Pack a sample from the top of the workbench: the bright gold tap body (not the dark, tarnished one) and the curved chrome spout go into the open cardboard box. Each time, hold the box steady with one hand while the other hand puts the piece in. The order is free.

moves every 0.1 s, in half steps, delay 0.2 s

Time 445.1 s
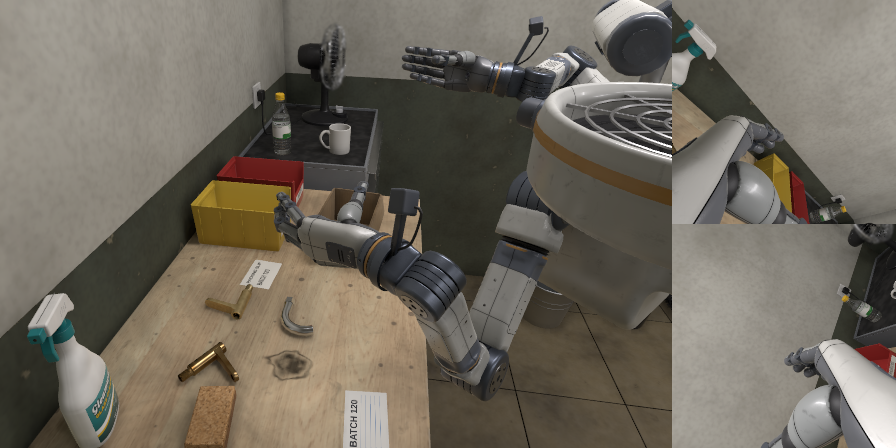C532 R542543473405484472471508595096t515488623i521606624m504606625r487607622l472604602e637555512 L496576387489491599598482509096t515512623i521394624m504394625r487393622l472396602e556634363

hold
Lm500502500
Li498500500m500519499r500511501l500502501
Li496500500m500544485r500542494l502524507
Li495500500m501555462r502564467l506554496
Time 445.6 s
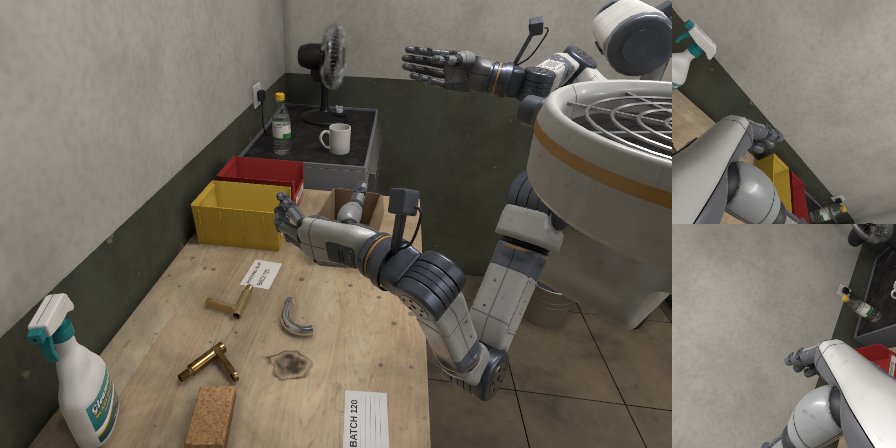C532 R542543473405484472471508595096t515488623i521606624m504606625r487607622l472604602e637555512 L496576387489491599598482509096t515512623i521394624m504399625r487395622l472396603e556634363

Lm502542456r503552448l507562468
Li498500500m502519468r502525456l504538454
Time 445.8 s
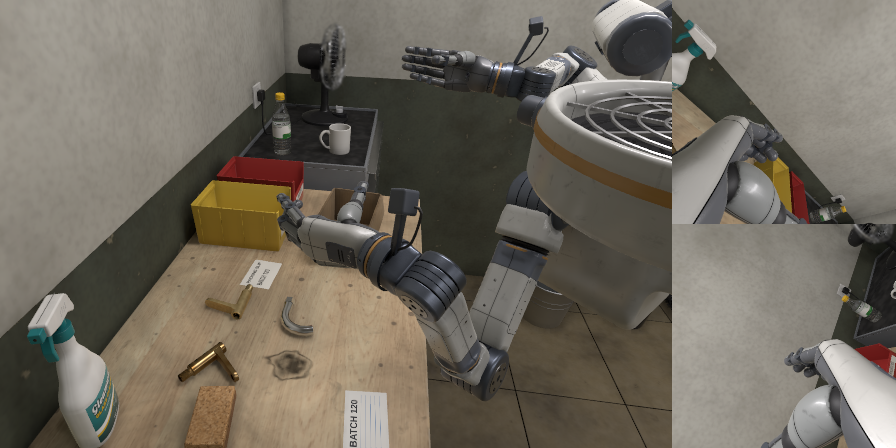C532 R542543473405484472471508595096t515488623i521606624m504606625r487607622l472604602e637555512 L496576387489491599598482509081t515512623i517394624m504438610r488436614l474422609e556634363

Lm501504487l502512462
Lm501501494r500500495l500500484
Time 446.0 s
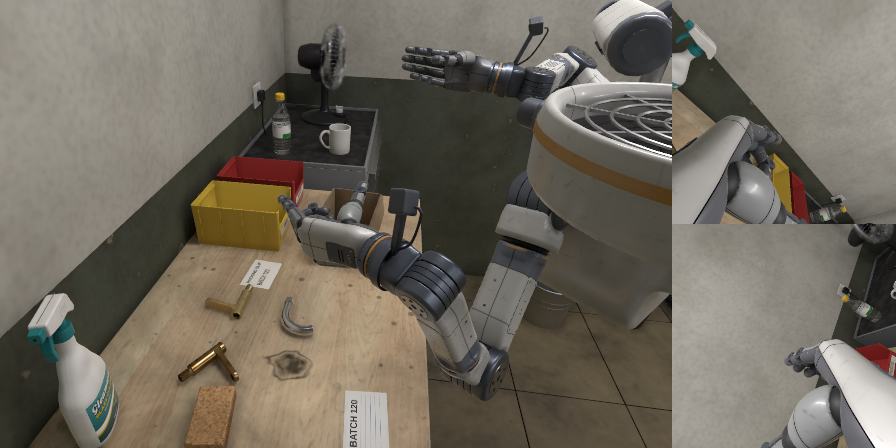C532 R542543473405484472471508595096t515488623i521606624m504606625r487607622l472604602e637555512 L496576387489491599598482509071t515512623i516396624m506456582r490461575l478462577e556634363

Lm500500495r500499495l501500494
Le491502509
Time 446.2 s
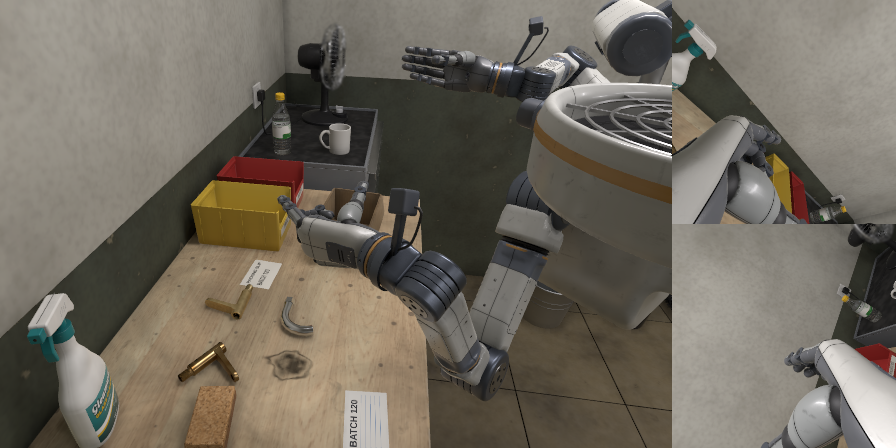C532 R542543473405484472471508595096t515488623i521606624m504606625r487607622l472604602e637555512 L496576387489491599598482509072t515512623i516395624m506456578r490461570l479461562e556634363

Le476502522
Le467502532
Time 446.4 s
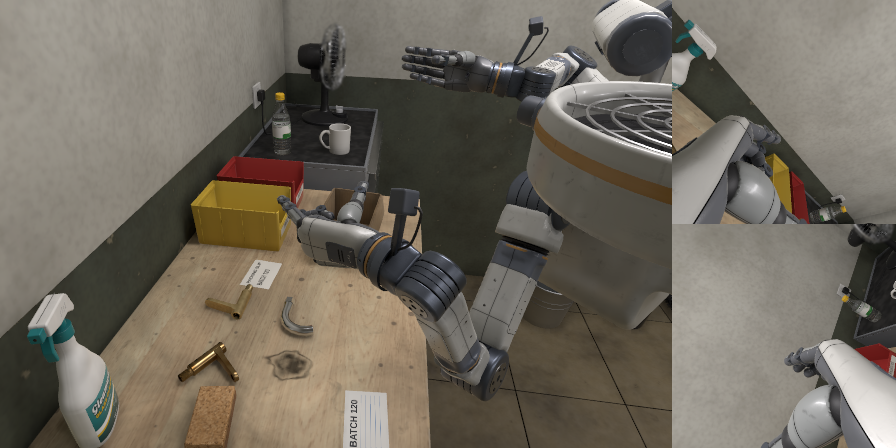C532 R542543473405484472471508595096t515488623i521606624m504606625r487607622l472604602e637555512 L496576387489491599598482509072t515512623i516395624m506456575r490460567l479461560e555634363

Le465498533
Le465496533
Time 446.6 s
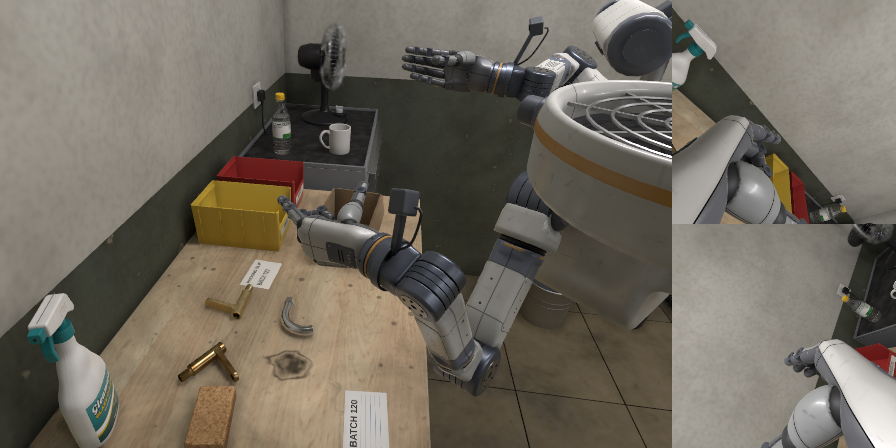C532 R542544473405484472471508595096t515488623i521606624m504606625r487607622l472604602e637555512 L496576387489491599598482509072t515512623i516395624m506456574r490460567l479461559e552634367

R500504500502498499500t500509501i500491501m500491500r500491500l500493504 L498502501497500499500t500491501i500509501e474496523
R497512504504496495500t500512501i500488501m500488500r500488500l500491505 L492510507491500500500t500488501i500511501e496498505
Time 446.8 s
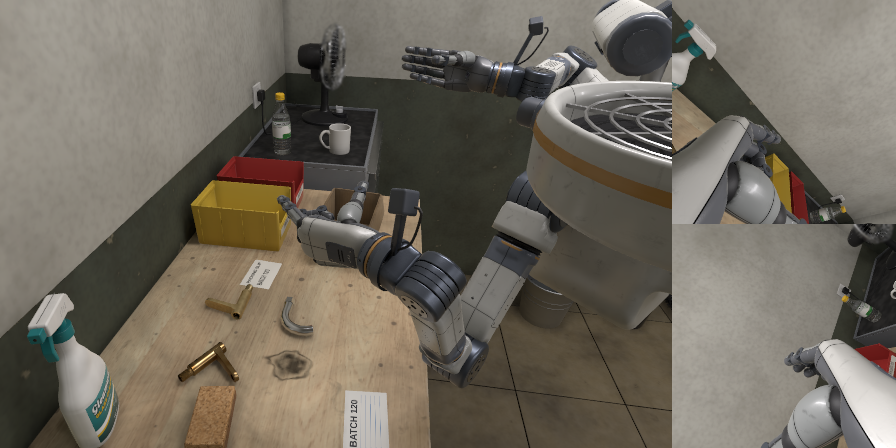C532 R542543473405484472471508595096t515488623i521606624m504606625r487607622l472604602e637555512 L496576387489491599598482509072t515512623i516395624m506456574r490460567l479461559e548634370

R498522508508494493500t500513501i500486501m500488500r500488500l501491504 L485522515483502502500t500487501i500513501e508500493
R496534514511490492500t500512500i500489500m500488500r500488500l501490504 L478534523474502503500t500488500i500513500
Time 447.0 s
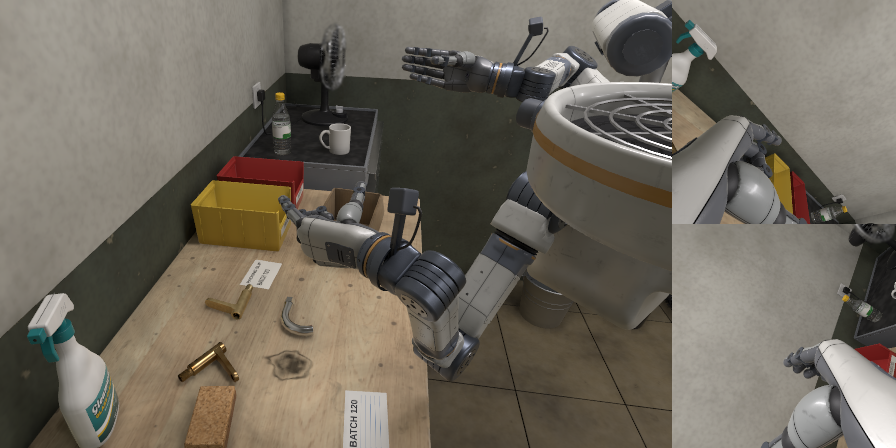C532 R541545474405486471470507595088t515496624i521597626m504599625r488599622l472599605e638556512 L496577388489494599598482509060t515505624i516403625m506456574r490460567l479461559e547634371

R493544517516488487500t500512500i500489500m500488500r500488500l500492503 L474540528468502504500t500487500i500514500
R493548520519486485500t500512500i500490500m500488500r500488500l500490502 L471542530464502506500t500492500i500506500
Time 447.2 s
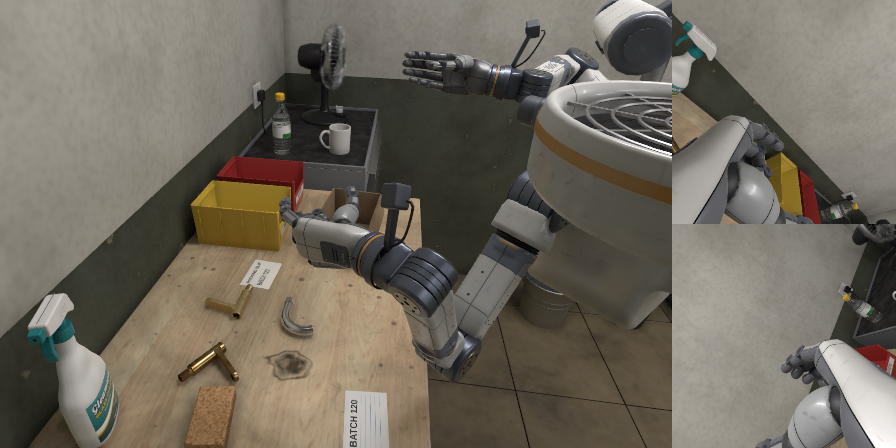C532 R541548475406490467466504594074t515502624i521590626m504592625r488592622l473593607e641558514 L493581390490503599598484510050t515498624i516410625m506456574r490460567l479461559e548634370

R493552520520484482500t500511500i500490500m500488500r500489500l500488500 L471544530463504504500t500489500i500509500m500500499r500500499
R493552520520484482500t500509500i500496500m500498500r500495500l500494500 L472542531463504504500t500499500i500502500m500500501
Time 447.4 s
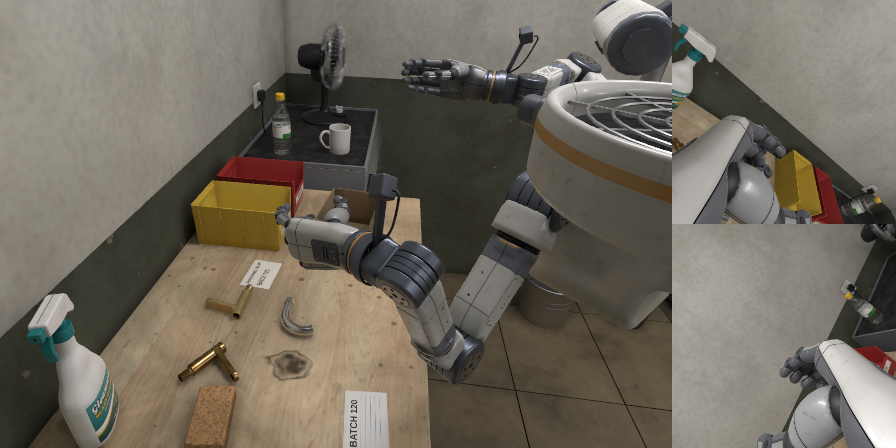C532 R540554477408498462462499592059t515510624i521583626m504584625r488584622l472587610e644560515 L490586394491516598599488511038t515490624i516418625m506456574r490460567l479461559e548634369

R492550518521484484500t500499500i500498500m500498500r500498500l500501499 L473540530463502504500t500498500i500503500m500500501
R492550518521484484500t500504499i500496499m500497499r500498500l500499500 L473540530462502505500t501482497i501519497m500500498r500499498l500499499
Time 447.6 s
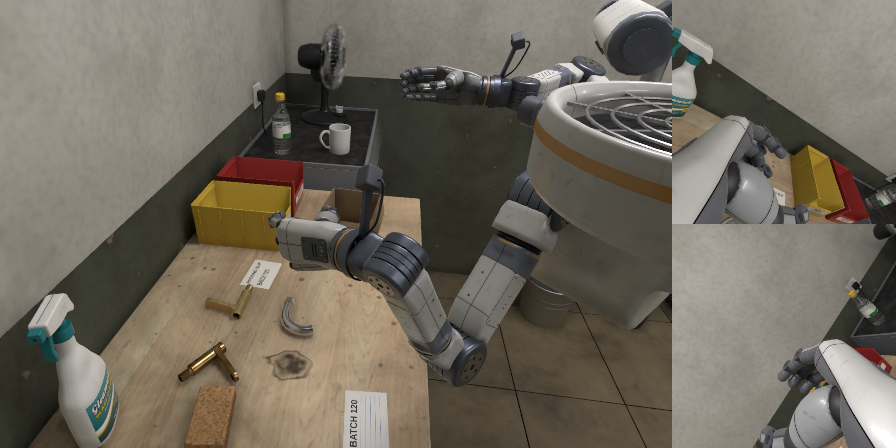C532 R540560479410507456456495590048t515516624i521578626m504579625r488579622l473580609e648562516 L487591397493529595599491510033t515486624i516421625m506456574r490460566l479461559e548633368

R492548518520484482500t501519496i500487498m500492498 L475538530462502505500t500497500i500504500m500500499r500499500l500499500
R492546518520484482500t500504500i500497500m500499500e514504501 L474538528463502504500t500502500i500496500m500500501r500500501l500500501
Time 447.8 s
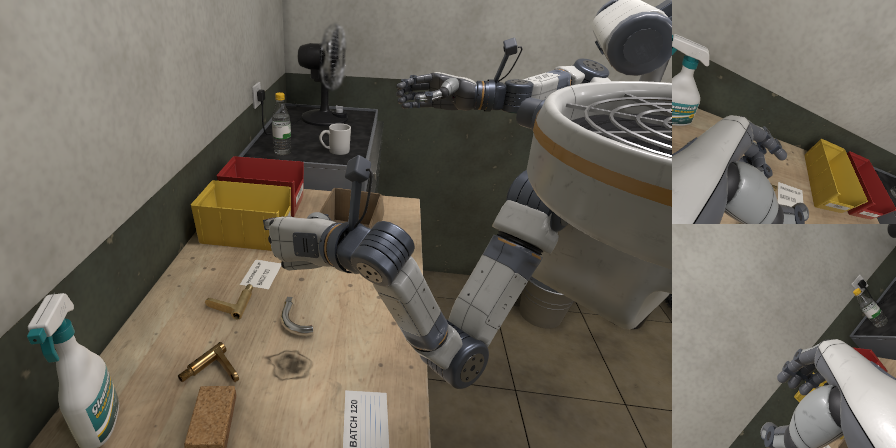C532 R539566481414516451450491586048t515516624i521578625m504579625r488579622l472582609e650563517 L484596400493542590599494510028t515484624i516425625m506456574r490460566l479461559e548632366

R491546516520484482500t500496501i500503501m500500501e508508502 L475538530463502504500i499489501m500500501
R492550518520484482500m500502501e504500500 L475538530463502504500m500500501
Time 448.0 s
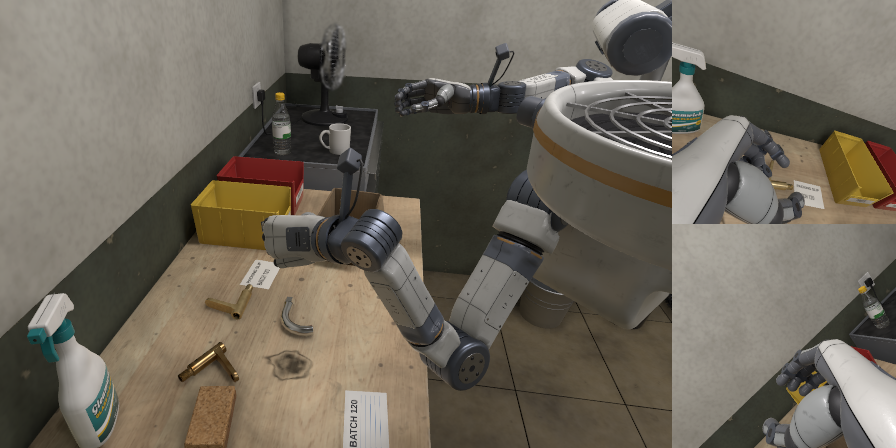C532 R538571482418525448444488582030t516528623i521570624m504574624r488577622l472579609e652563517 L482600403493554584599497510024t515481624i516427625m506456574r490459566l479460559e547630364

R492548518520484482500i500503500e499492498 L475538530463502504500
R492546515521484484500 L475538530463502504500
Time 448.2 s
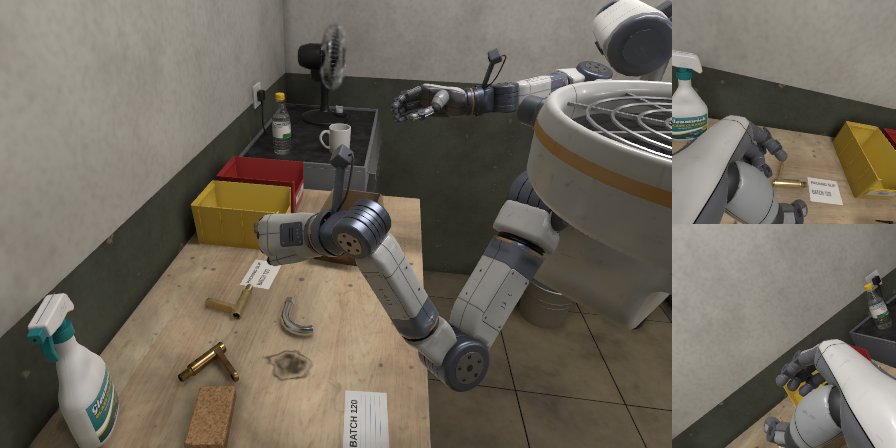C532 R538577484424534445438486577042t515519624i521576626m504576625r488577622l472579609e652563517 L479605406493566575600500509031t515485624i515421625m506456574r490460567l479461560e546628362

R492548514521484484500 L475538530463502504500
R490548515520484482500 L475540530463504504500
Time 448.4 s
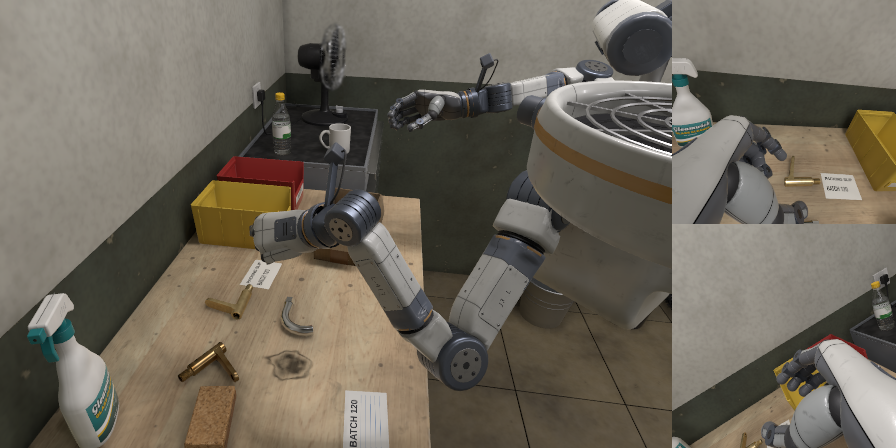C532 R537583486430543443433485572044t515517625i521576625m504576625r488577622l472579609e652562516 L476610409493575565600502508032t515486624i515421625m506456574r490460567l479461560e545626361

R490548515520484482500 L476538531463504504500
R490548515521484484500 L478538530464502506500
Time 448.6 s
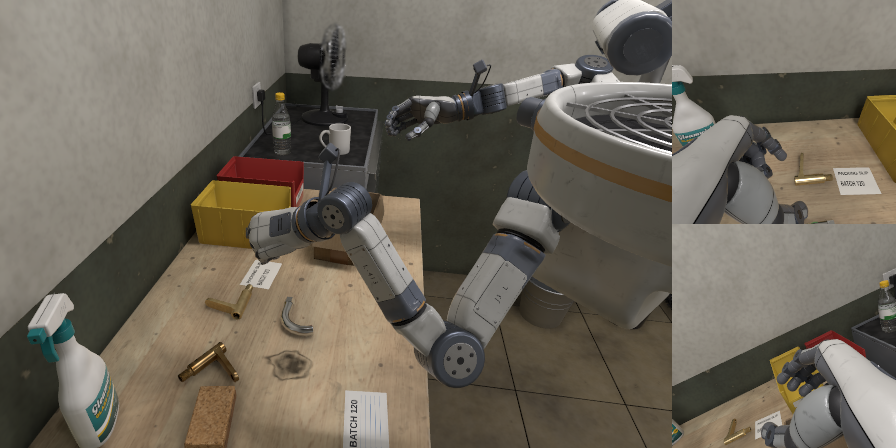C532 R536588488436552443427484567044t515517625i521576625m504576625r488577622l472579609e650557515 L473614412493584554600505506032t515486624i515421625m506456574r490460567l479461560e542623359

R490550515520484482500 L476540531464502506500
R490550515520486482500 L476540531463502504500
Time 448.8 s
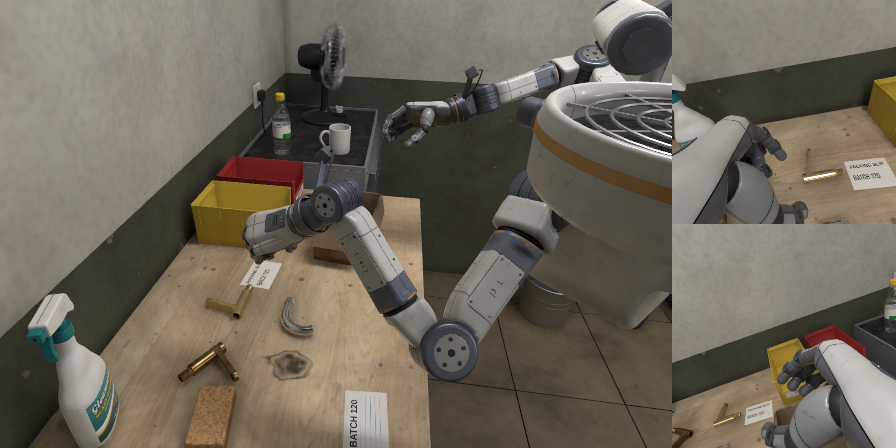C532 R536594489443560443422483561044t515517625i521576625m504576625r488577622l472579609e647552513 L471619415492590542600507504032t515486624i515421625m506456574r490460567l479461560e539619359

R491548516521486484500 L474540532463502504500
R491550516521484484500 L474542532463504504500
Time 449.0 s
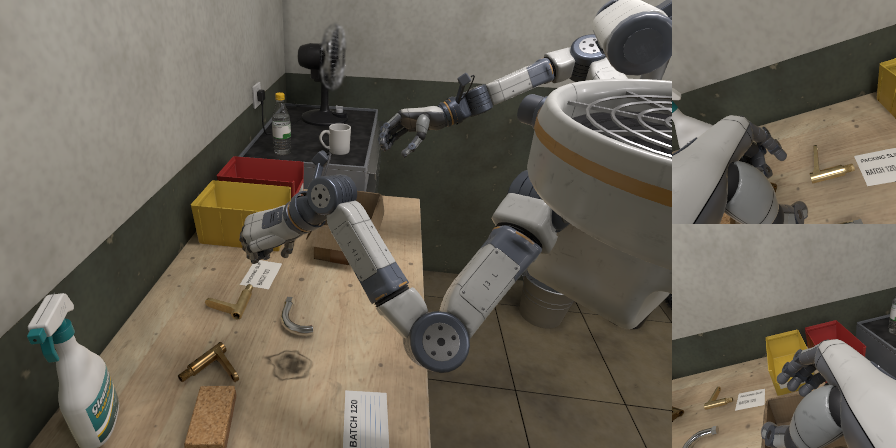C532 R535599491451567445418484555044t515517625i521576625m504576625r488577622l472579609e642547509 L468623418491595529600509502032t515486624i515421625m506456574r490460567l479461560e535615359

R491552516520484482500 L476544531463504504500
R491554516520484482500 L473548530463502504500e462482543
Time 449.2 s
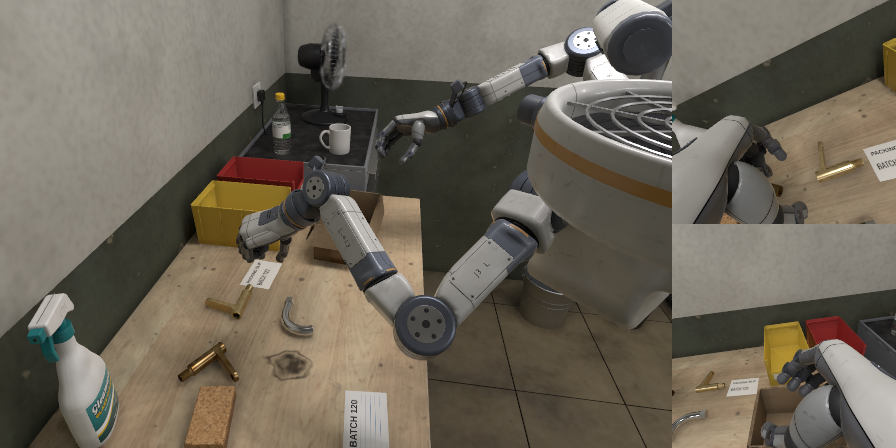C532 R534605493458574448414485548044t515517625i521576625m504576625r488577622l472579609e636544506 L465628421490598516599511499032t515486624i515421625m506456574r490460567l479461560e530609360

R489558517521484484500 L472550531463502504500e470512562
R488564520519486485500e450524488 L473554538463504504500
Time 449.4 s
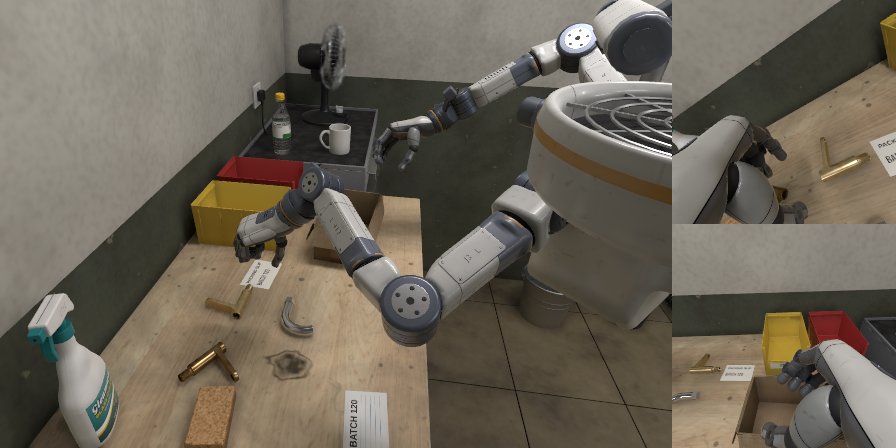C532 R534611495467581452410488542044t515517625i521576625m504576625r488577622l472579609e629542502 L462633423488599502599512497032t515486624i515421625m506456574r490460567l479461560e526606364

R486568521518486483500e457538501 L471558539463504504500
R487570523517488486500e463546507 L468566542466504505500
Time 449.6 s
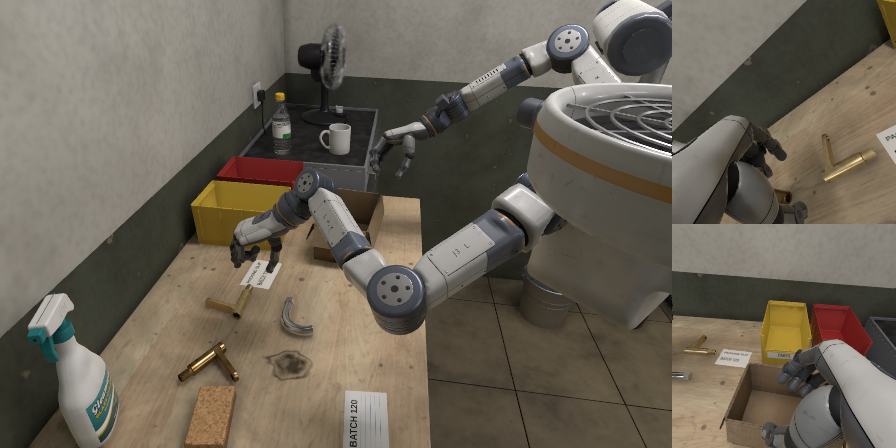C532 R533618497474586456407490535044t515517625i521576625m504576625r488577622l472579609e624544500 L459639427487598488599513494032t515486624i515421625m506456574r490460567l479461560e523608372

R488568525515490490500e467548507 L467572543469504506500
R490564524510492493500e473552508 L470574541475504504500
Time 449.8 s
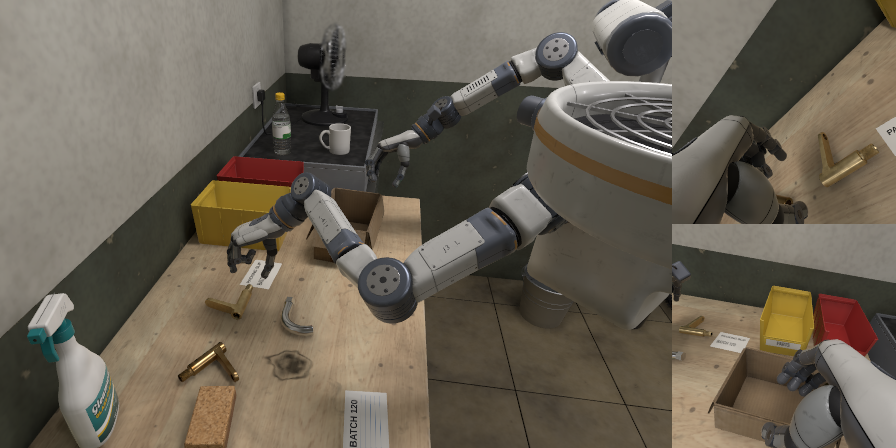C532 R532626500482590461405494530044t515517625i521576625m504576625r488577622l472579609e619549501 L455646431485596476599513491032t515486624i515421625m506456574r490460567l479461560e522612382

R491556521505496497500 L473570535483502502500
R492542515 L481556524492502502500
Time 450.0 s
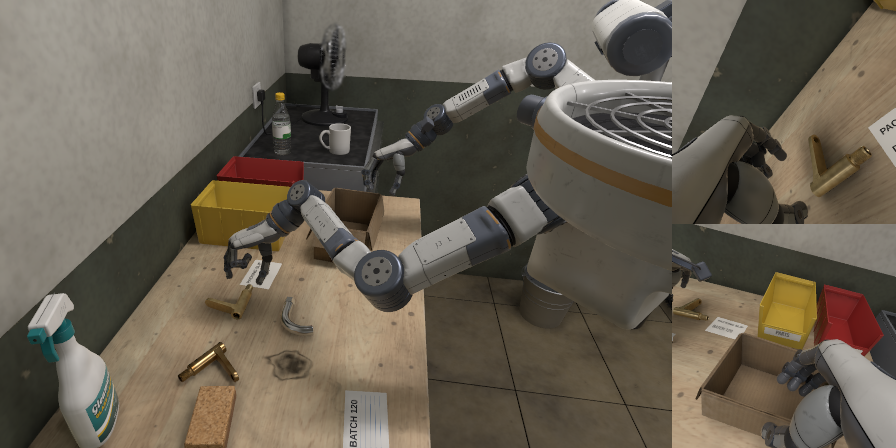C532 R531633503486592464404496527044t515517625i521576625m504576625r488577622l472579609e616555502 L452654435484593466598513488032t515486624i515421625m506456574r490460567l479461560e522615391

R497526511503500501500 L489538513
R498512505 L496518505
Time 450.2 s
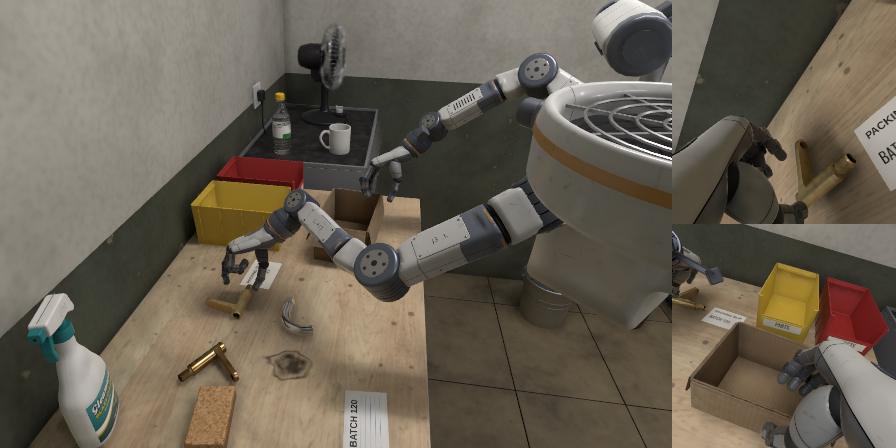C532 R530638505486592464404496526044t515517625i521576625m504576625r488577622l472579609e615560503 L450660438483591462598513487032t515486624i515421625m506456574r490460567l479461560e523616397

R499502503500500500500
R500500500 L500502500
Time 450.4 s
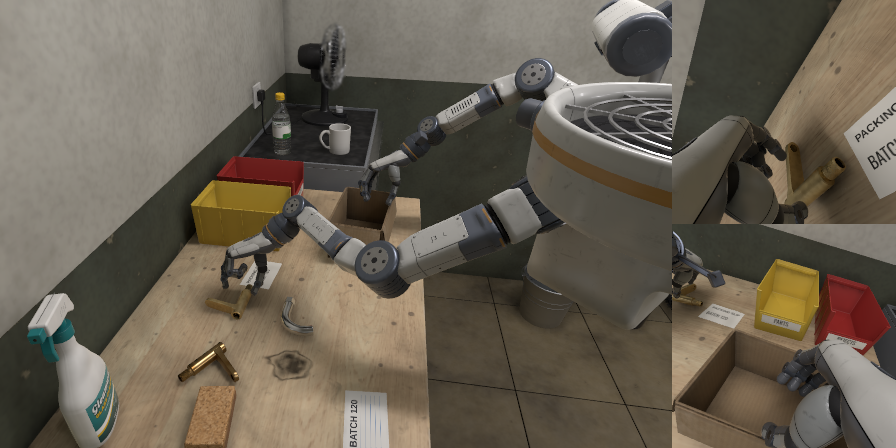C532 R530640505486593465404496526044t515517625i521576625m504576625r488577622l472579609e615561503 L449662438483591463598514487032t515486624i515421625m506456574r490460567l479461560e523616398

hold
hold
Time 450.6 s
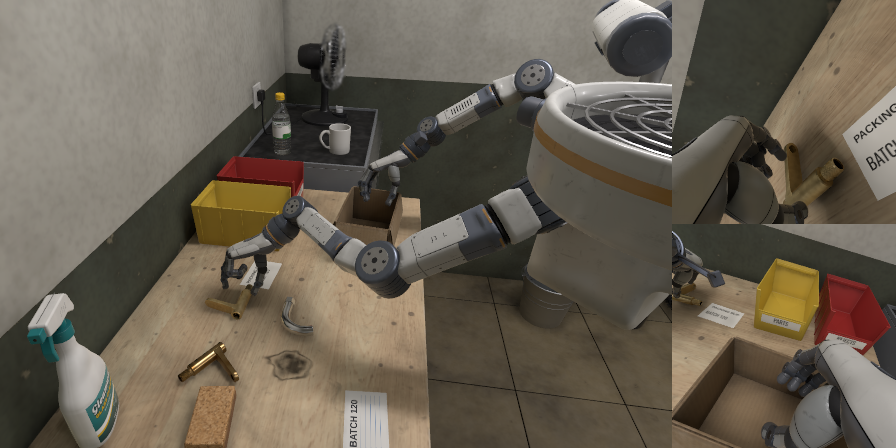C532 R530639505486592464404496526044t515517625i521576625m504576625r488577622l472579609e615561503 L449662438482591463598514487032t515486624i515421625m506456574r490460567l479461560e523617398

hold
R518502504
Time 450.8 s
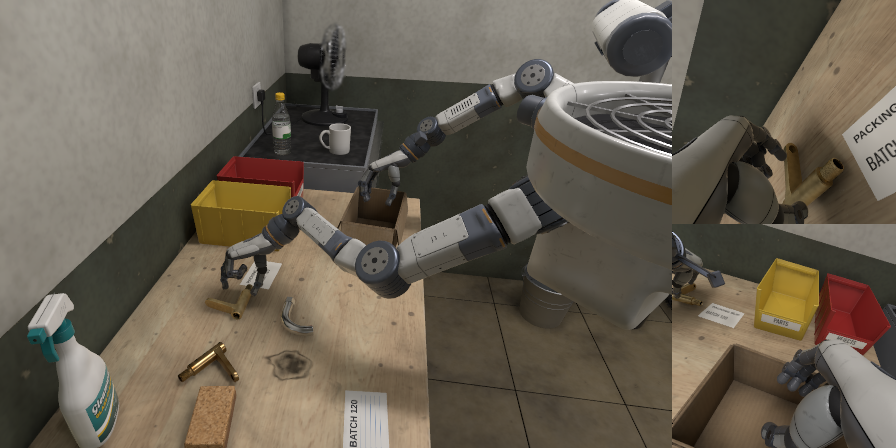C532 R530640505486592464404496526044t515517625i521576625m504576625r488577622l472579609e615561503 L449662438482591463598514487032t515486624i515421625m506456574r490460567l479461560e523617398

R539504508502500499500
R561506512501498497500
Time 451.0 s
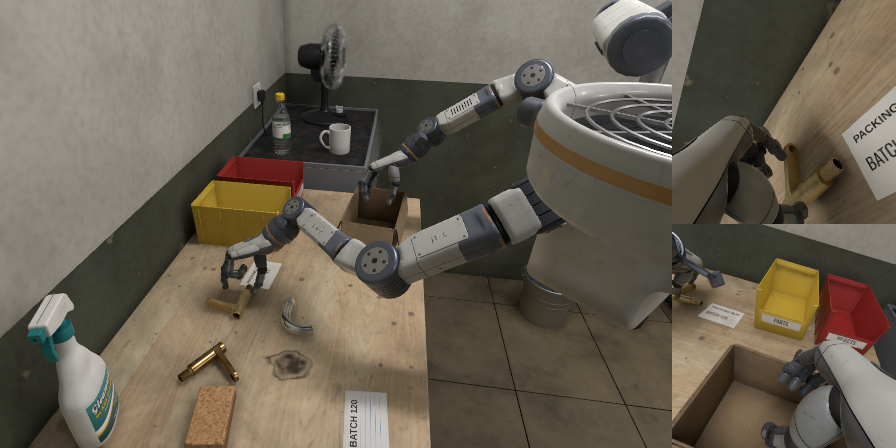C532 R531640506486593465404496526044t515517625i521576625m504576625r488577622l472579609e616561504 L449662438482591463598514487032t515486624i515421625m506456574r490460567l479461560e523617398

R574506514
R565508510500498500500
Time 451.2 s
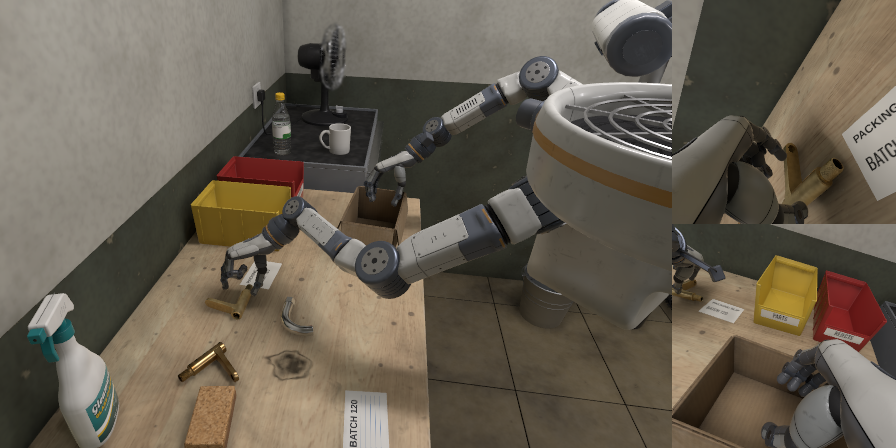C532 R538641507487593465403496526044t515517625i521576625m504576625r488577622l472579609e621559506 L449662438482591463598514487032t515486624i515421625m506456574r490460567l479461560e523617398

R545506507
R523504504 L500500500
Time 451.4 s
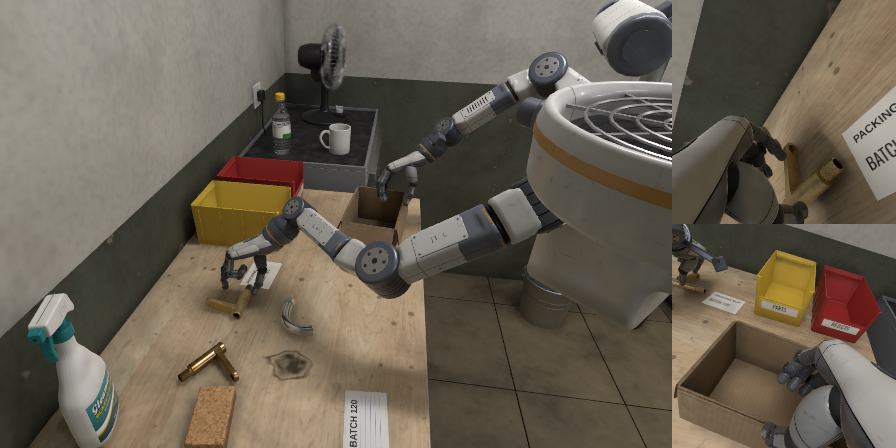C532 R545641508487593465403496525044t515517625i521576625m504576625r488577622l472579609e627558509 L449662438482591463598514487032t515486624i515421625m506456574r490460567l479461560e523617398

R505502502500500500500
R500500500
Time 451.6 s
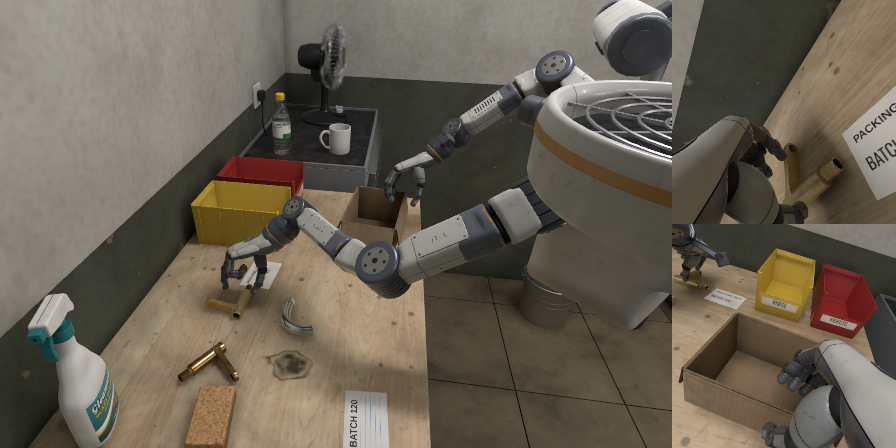C532 R548642509487593465403496525044t515517625i521576625m504576625r488577622l472579609e630558510 L449662438482591463598514487032t515486624i515421625m506456574r490460567l479461560e523617398

hold
hold
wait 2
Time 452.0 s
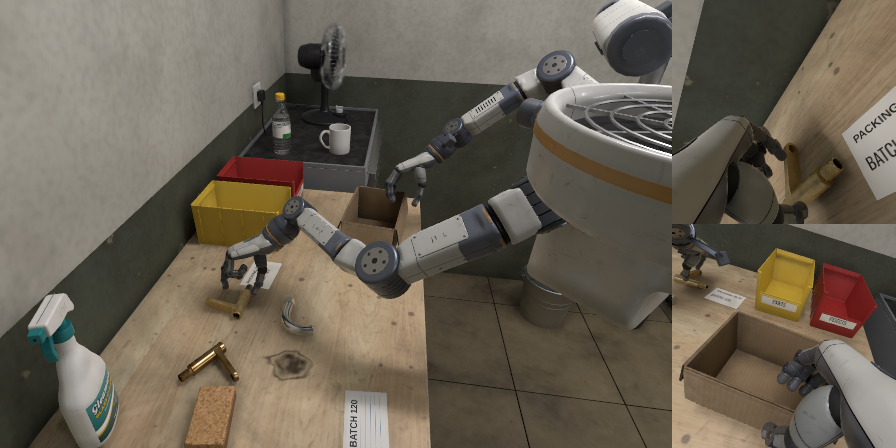C532 R548642509487593465403496525044t515517625i521576625m504576625r488577622l472579609e630558510 L449662438482591463598514487032t515486624i515421625m506456574r490460567l479461560e523617398

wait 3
R504504498 L502502499
R505506497 L504504498
R504508500499502498500 L504506495
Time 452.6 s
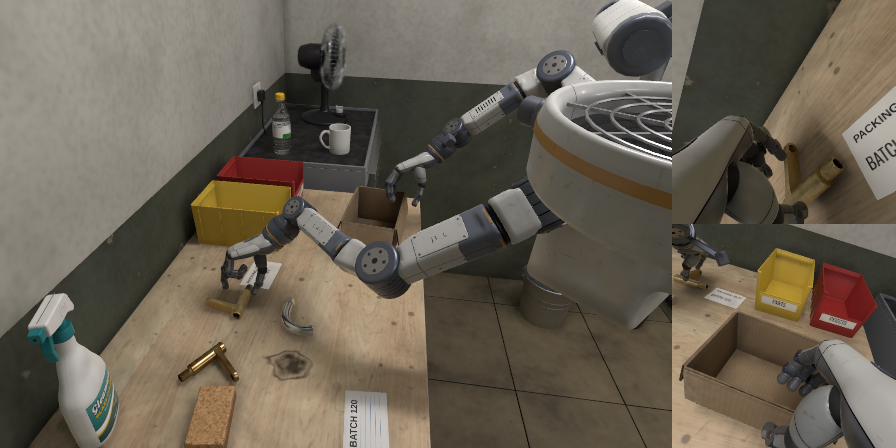C532 R548642509487593465403496525044t515517625i521576625m504576625r488577622l472579609e630558510 L449662438482591463598514487032t515486624i515421625m506456574r490460567l479461560e523617398

R503510501 L504506495
R500512500 L504508498
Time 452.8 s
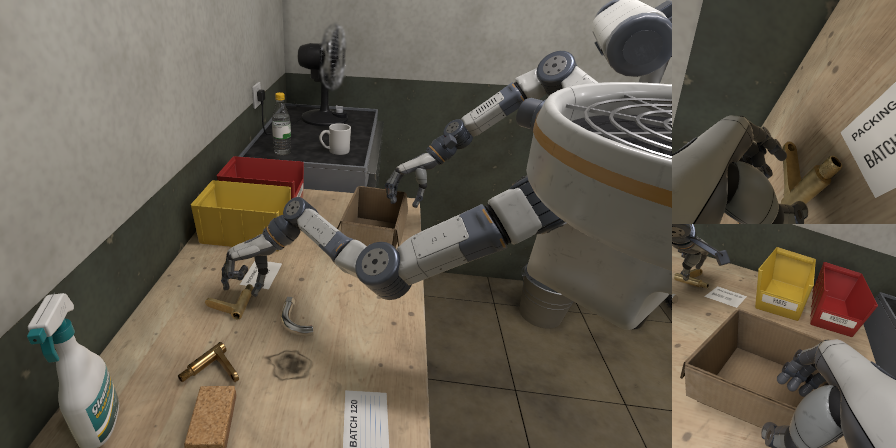C532 R549643509487593465403497526044t515517625i521576625m504576625r488577622l472579609e630558511 L450663438482591463598514487032t515486624i515421625m506456574r490460567l479461560e523617397

R500510500 L501510502
R501510502 L501512502
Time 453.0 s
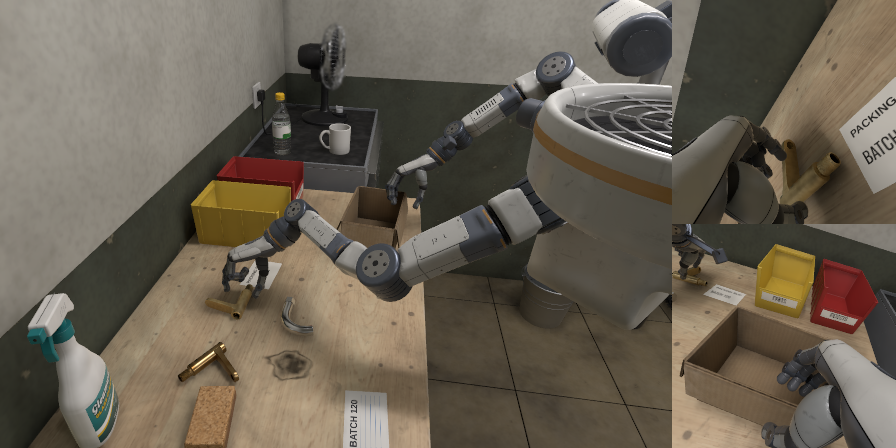C532 R549644509488593465403497526044t515517625i521576625m504576625r488577622l472579609e630559511 L450663437482591463598514487032t515486624i515421625m506456574r490460567l479461560e524617397

R501510502 L500512500
R500510500 L500512500
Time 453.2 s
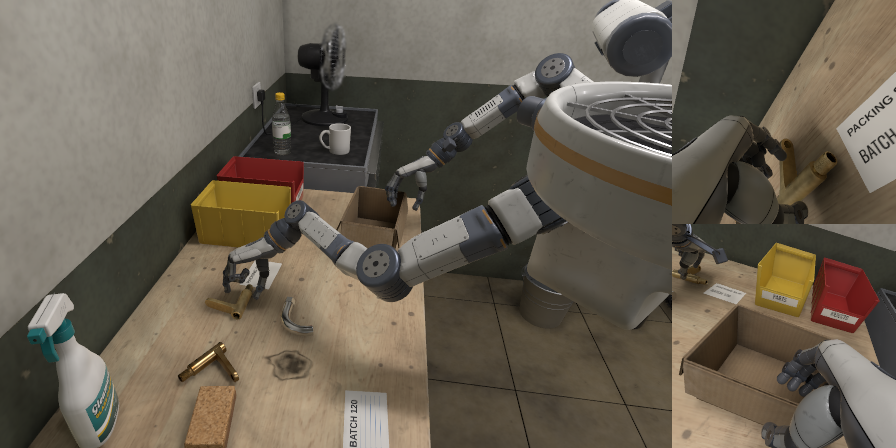C532 R549645509488593465403497526044t515517625i521576625m504576625r488577622l472579609e630560511 L450665438482591463598514487032t515486624i515421625m506456574r490460567l479461560e524618397

R500510500 L500512500
R498512501 L500512500
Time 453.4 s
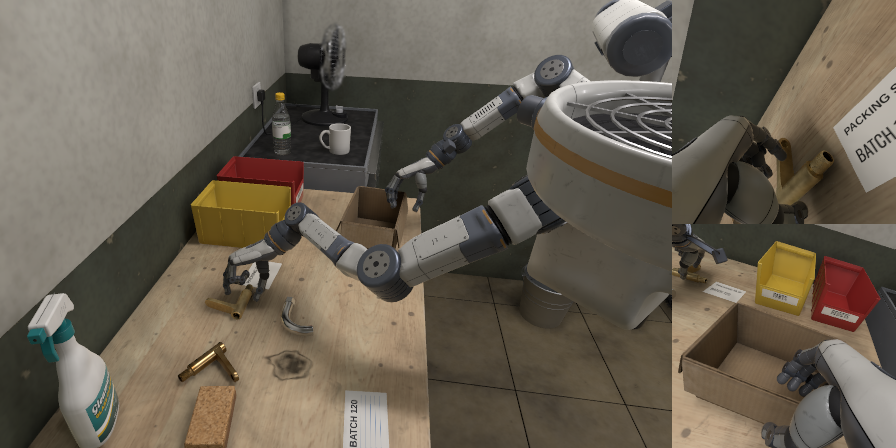C532 R549646509488593465403497526044t515517625i521576625m504576625r488577622l472579609e630561511 L450666438482591463598514487032t515486624i515421625m506456574r490460567l479461560e524618398

R498512501 L500512500
R500512500499500498500 L500510500
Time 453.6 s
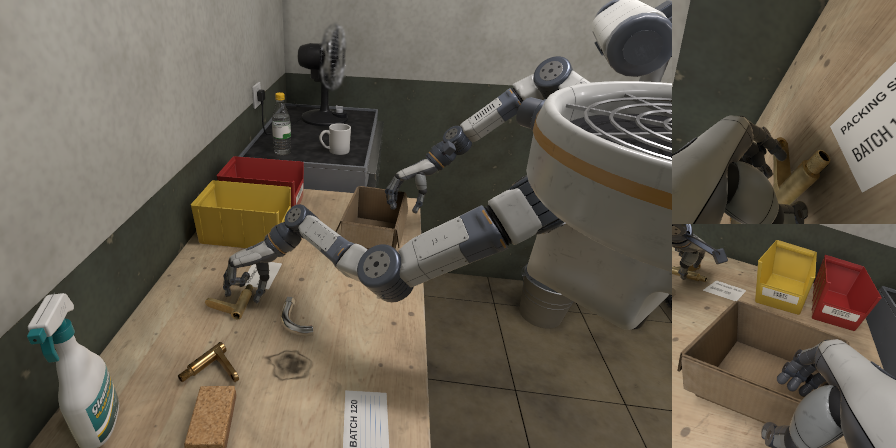C532 R549648509488593465403497526044t515517625i521576625m504576625r488577622l472579609e629562512 L450667438483591463598514487032t515486624i515421625m506456574r490460567l479461560e524618398

R500510500 L500510500
R500512500 L500512500
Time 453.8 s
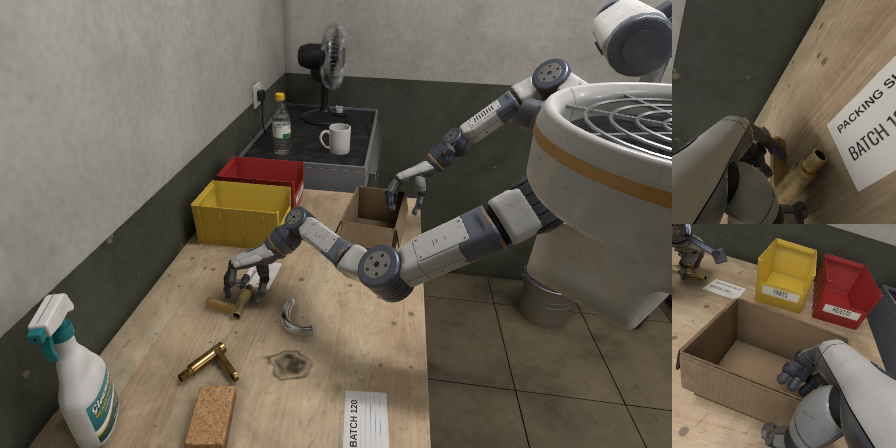C532 R549649509488593464403498526044t515517625i521576625m504576625r488577622l472579609e629563512 L450669438483591463598514487032t515486624i515421625m506456574r490460567l479461560e524619398

R500512500e495504498 L500512500
R500496500e500498500 L499500498
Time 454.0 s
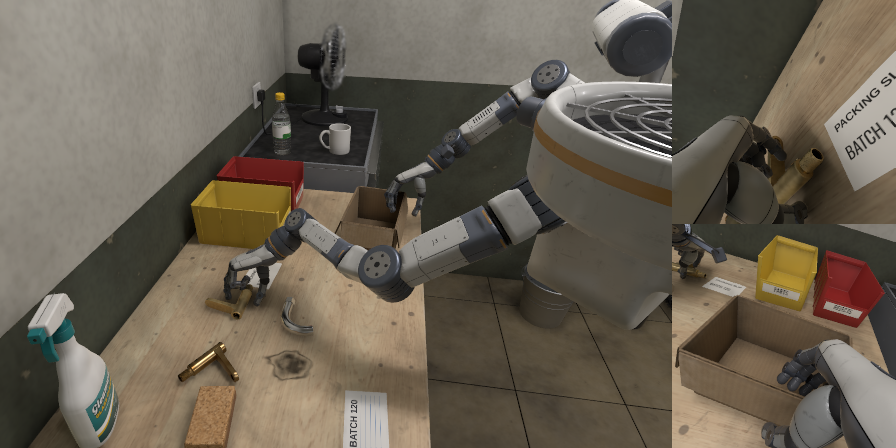C532 R549650509488593464403498526044t515517625i521576625m504576625r488577622l472579609e629564512 L450669438482591463598514487032t514486624i515421625m506456574r490460567l479461560e525619399

hold
hold
